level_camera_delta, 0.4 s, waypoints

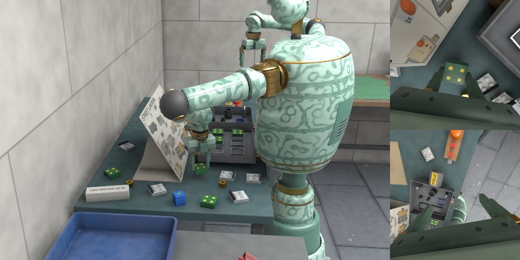R 287 483 2015, -1 100 0, 91 1 42, 110. L 19 739 1398, 0 100 0, 94 0 34, 49. Base. Camera 792, 0 39 92, 100 0 0

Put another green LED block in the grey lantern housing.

R500500500500500500500 L540450560500514500491 B500500500
